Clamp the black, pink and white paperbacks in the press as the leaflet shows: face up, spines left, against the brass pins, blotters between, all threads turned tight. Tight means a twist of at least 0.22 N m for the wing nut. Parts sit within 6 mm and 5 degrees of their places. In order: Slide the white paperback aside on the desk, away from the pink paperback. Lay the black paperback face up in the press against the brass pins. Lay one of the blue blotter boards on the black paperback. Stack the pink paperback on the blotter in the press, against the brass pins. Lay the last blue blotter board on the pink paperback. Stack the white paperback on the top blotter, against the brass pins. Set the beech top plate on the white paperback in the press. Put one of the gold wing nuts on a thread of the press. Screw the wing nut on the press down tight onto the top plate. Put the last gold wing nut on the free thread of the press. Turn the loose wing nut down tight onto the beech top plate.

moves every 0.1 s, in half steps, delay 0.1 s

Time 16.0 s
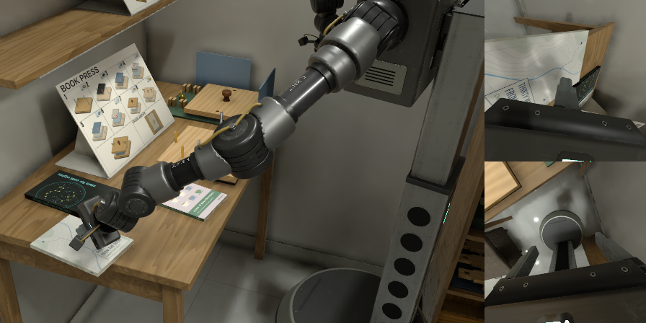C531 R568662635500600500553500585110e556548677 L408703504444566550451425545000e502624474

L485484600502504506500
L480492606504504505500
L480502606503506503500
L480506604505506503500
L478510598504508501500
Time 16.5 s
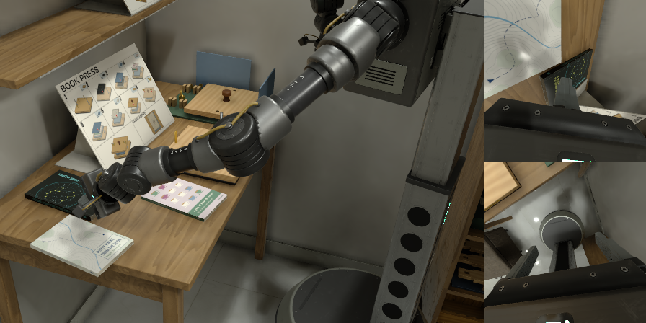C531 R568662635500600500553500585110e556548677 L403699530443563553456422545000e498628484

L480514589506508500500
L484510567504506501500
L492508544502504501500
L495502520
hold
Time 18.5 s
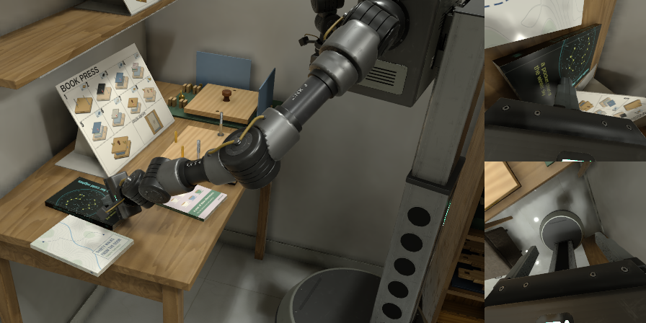C531 R568662635500600500553500585110e556548677 L420707537445559558460419543000e509633475

L596508451
L596506451e548462428
L598508451e545456433
L599508453
L599506453499502498500
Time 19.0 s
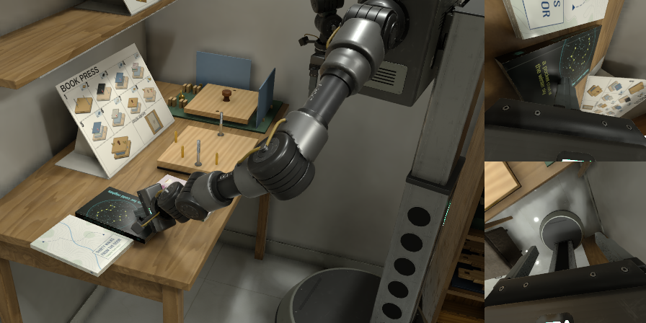C531 R568662635500600500553500585110e556548677 L443707525445559559460419544000e522625457

L599506453
L596506451499504496500
L596508451
L596506451
L597506453498502499500e518458474
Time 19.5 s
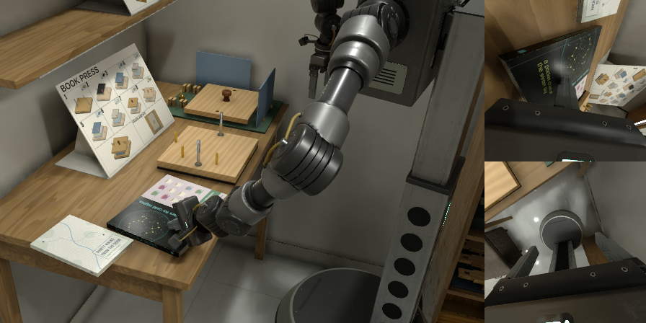C531 R568662635500600500553500585110e556548677 L464707514447559560460419544000e529616448

L595506454
L586506459
L566506469499502496500
L544502479
L524488489
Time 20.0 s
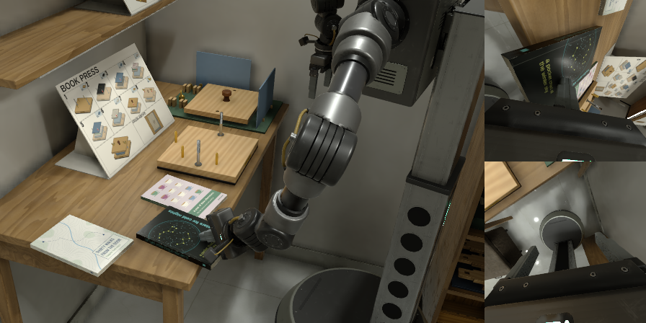C531 R568662635500600500553500585110e556548677 L483707505447559561461420545000e533608443

L512472497
L509474493503500503500
L516486485510502507500
L532498466518504513500
L544498452526506519500
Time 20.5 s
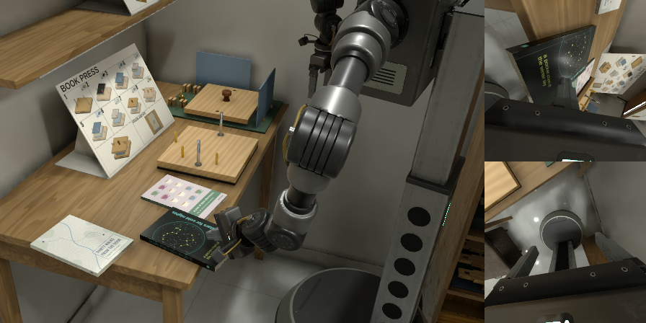C531 R568662635500600500553500585110e556548677 L488703501446554565465416541000e535605441

L554498441532506524500
L557498438532506526500
L552504441533506528500
L540512451533506528510
L517526466532506526500
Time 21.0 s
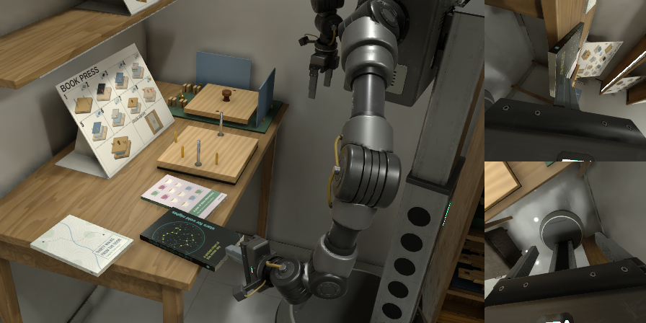C531 R568662635500600500553500585110e556548677 L500703486442522578486403517000e560625444

L499538482529506523537
L490538495523504516500e520624600
L490528501517502510500e497582576
L492512502510500505500e493538540
hold
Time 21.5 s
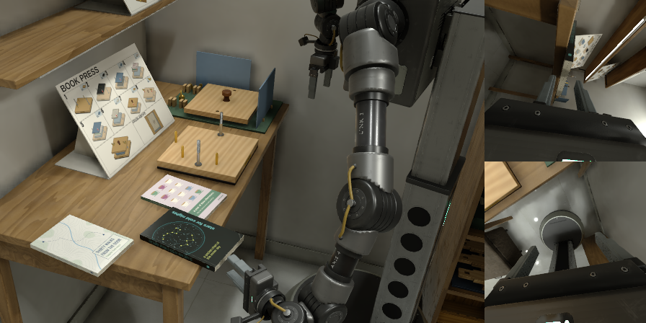C531 R568662635500600500553500585110e556548677 L499710484443500582499400500037e566650463

hold
hold
hold
L496502499498502501500
L489502499498506501500
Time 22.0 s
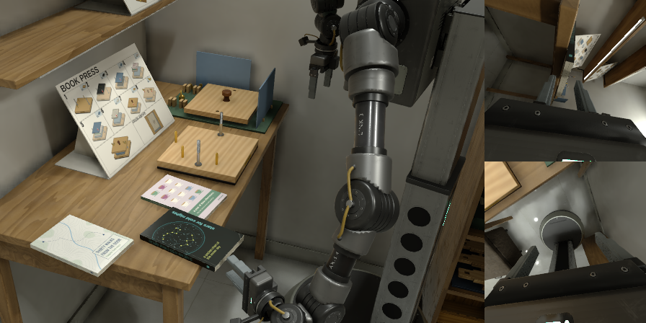C531 R568662635500600500553500585110e556548677 L499710484443500582499400500037e566651464

L476502505499508502500e473498499
L466502512e468496497
L458500520500504500500e470494496
L457500525
L468500520
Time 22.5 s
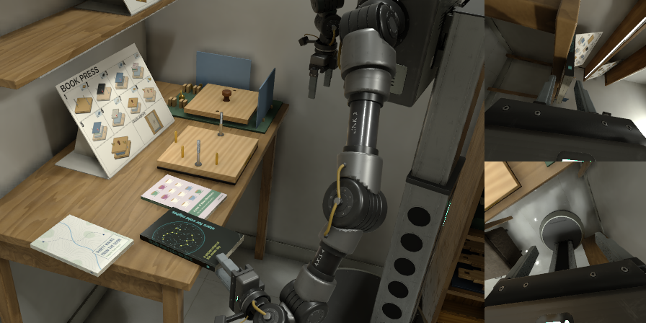C531 R568662635500600500553500585110e556548677 L492711487447500585500400500037e559650464

L479500512
L491500505
hold
hold
L500500500500500500463
hold
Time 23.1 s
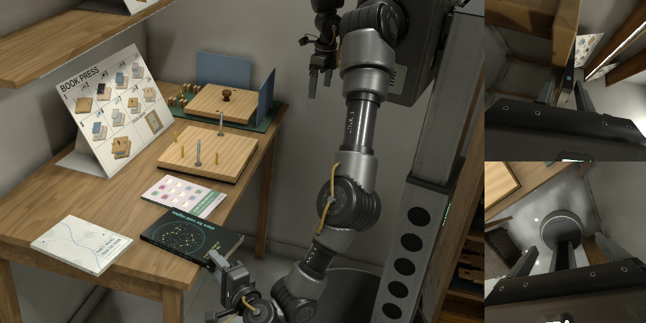C531 R568662635500600500553500585110e556548677 L488711489447500585500400500037e556650464

hold
hold
hold
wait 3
L501494502
L501486504
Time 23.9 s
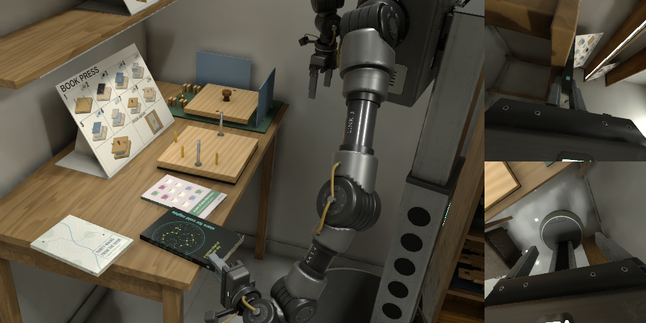C531 R568662635500600500553500585110e556548677 L488711489447500585500400500015e556650464

L504468515
L509450533501498502500
L518434555500496500500e531428433
L523426572502496499500e524422437
L526424584502498499500
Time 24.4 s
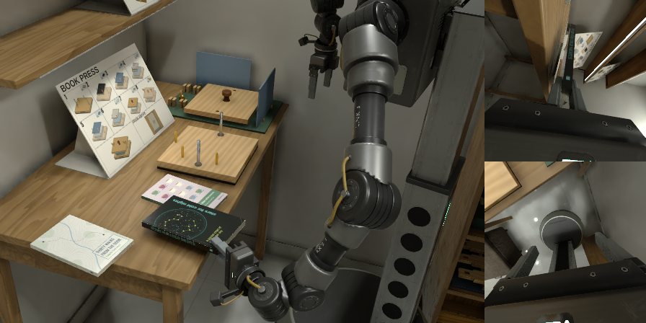C531 R568662635500600500553500585110e556548677 L490699498444503583498400502015e562635450

L527426588502498499500
L525426586502496499500
L525426588502496501500e481454476
L527430588502496501500e479466485
L528438592502496499500e485482492
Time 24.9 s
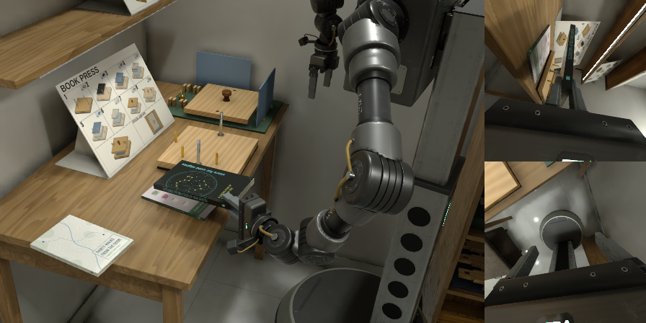C531 R568662635500600500553500585110e556548677 L496682520440505580496400503015e559621442

L530452596502496499500e499506502
L531462601502496499500e510530514
L532472605502494499500e522550525
L535478607502494499500
L535482608502494499500
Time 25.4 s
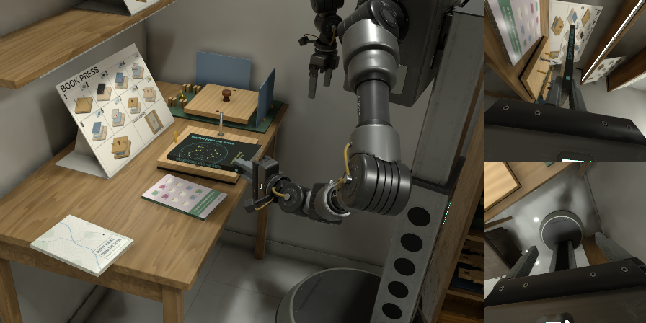C531 R568662635500600500553500585110e556548677 L504674544436507576493400504015e562627445

L535482608502496499500e553582553
L532484605502496501500
L532488603502496501500
L533496601502496499500
L532500597502496499500
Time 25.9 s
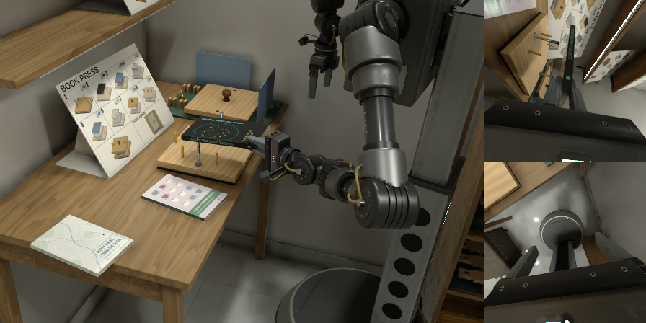C531 R568662635500600500553500585110e556548677 L512671570433509573491400504015e574648461

L530504589
L528504582501498502500
L520504563501498502500
L514502540
L505500517
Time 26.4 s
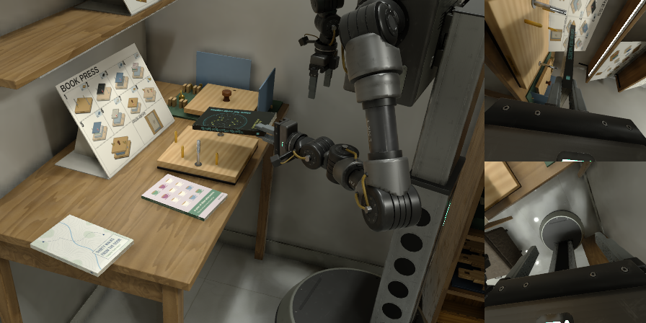C531 R568662635500600500553500585110e556548677 L517673587431509572491400504015e583659476

L504500505
hold
L502498499502500501500
hold
L500504500
L498518501502498501500
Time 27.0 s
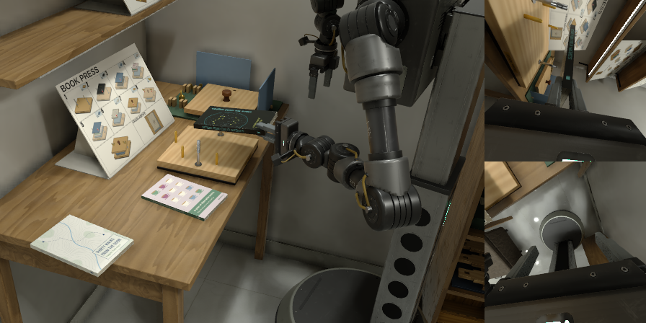C531 R568662635500600500553500585110e556548677 L518673588431509572491400504015e584660478

L494538500
L490562501502498501500
L485576500502498501500
L479576500e481516520
L477566498
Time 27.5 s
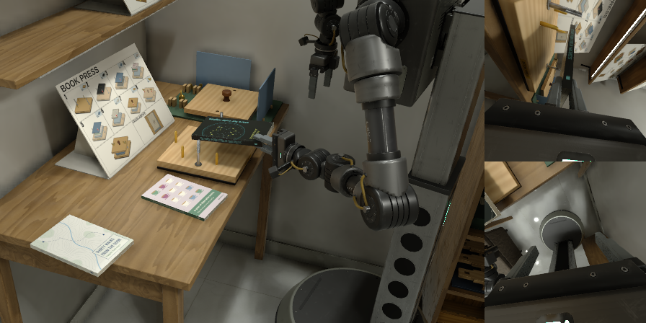C531 R568662635500600500553500585110e556548677 L516686588430508571491400502015e582662482

L475554499
L480538497
L487520498
L496510499
L498502501
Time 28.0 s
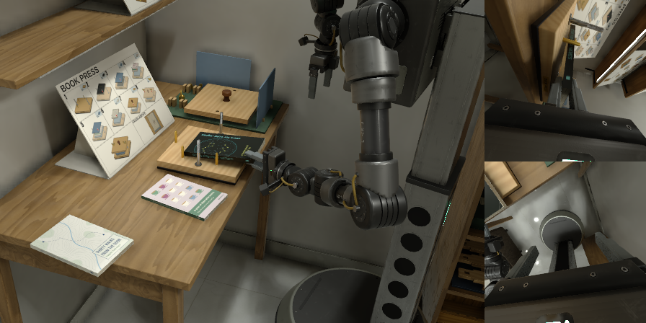C531 R568662635500600500553500585110e556548677 L511697588430508571491400503015e579664485

L500500500500500500540
L500500500500500500540
L500500500500500500540
L500500500500500500540
L500498500500500500531
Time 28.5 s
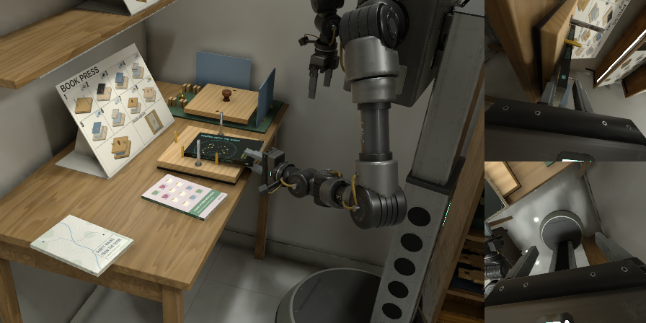C531 R568662635500600500553500585110e556548677 L510697588430508571491400503045e579664485

hold
hold
hold
L506500498
L515500496
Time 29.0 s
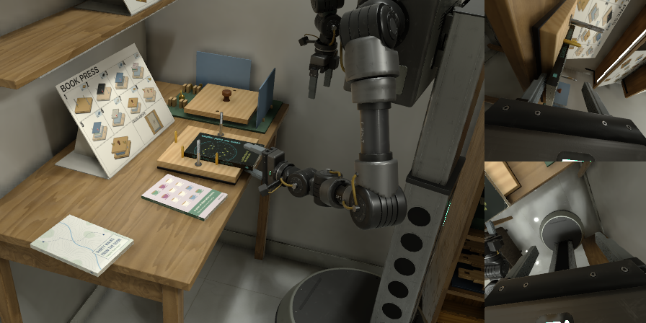C531 R568662635500600500553500585110e556548677 L511697588430508571491400503068e579664485

L530500489
L549500484
L561498487
L560492499
L552486522
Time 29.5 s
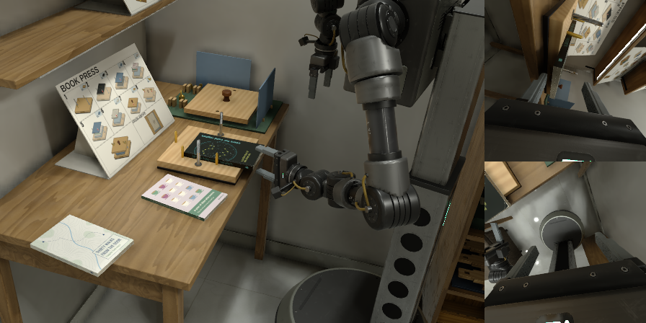C531 R568662635500600500553500585110e556548677 L521697585430508571491400503068e585662482

L540478545
L522478554
L504482551
L482488538e483516528
L462494528
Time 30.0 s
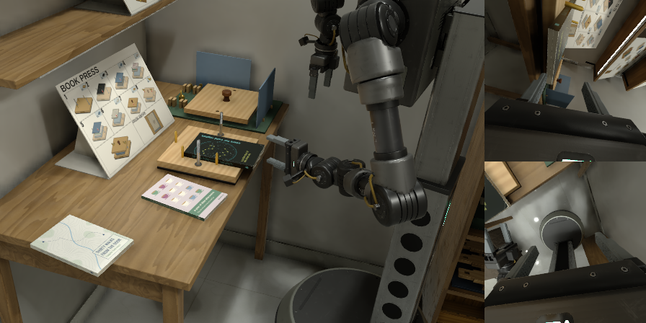C531 R568662635500600500553500585110e556548677 L526692597430508571491400503068e590665490

L447498519
L437500518
L437498520
L445498518
L462500511
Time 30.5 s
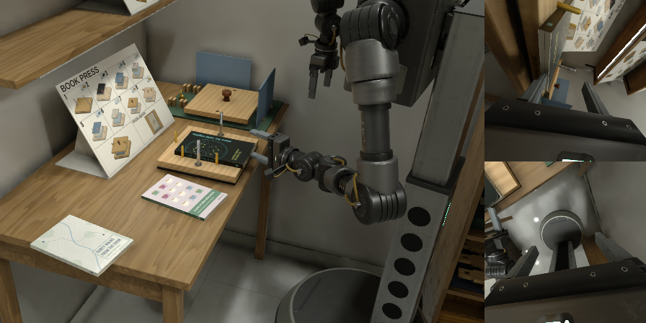C531 R568662635500600500553500585110e556548677 L512692602430508571491400503069e580668495

L476500505
L488500503
hold
hold
hold
L512496497
